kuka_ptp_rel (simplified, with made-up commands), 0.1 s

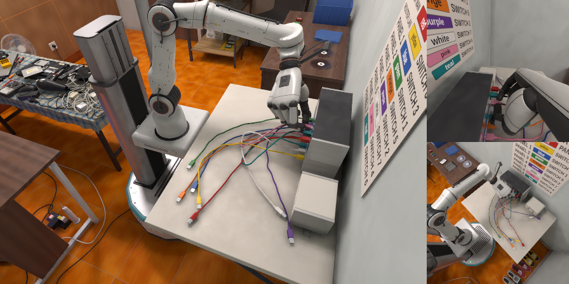R joints -11 6 99 -77 88 112, 646 -87 118, 49 -17 -86, -22 -97 6, 0, tips 24 52 154, 26 82 156, 9 64 89, -14 60 80, -31 60 72. Torso joints 309. Base. Camera 618 -735 698, -29 62 -73, 93 37 -5

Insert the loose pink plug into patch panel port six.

PTP_REL {A1 -0.03, A2 -0.16, A3 0.19, A4 -0.01, A5 0.01, A6 0.04}
GRIP(0.1)
SET_thumb({thumb_x 0.0, thumb_y -6.0, thumb_z 3.0})
SET_index({index_x -1.0, index_y 5.0, index_z 3.0})
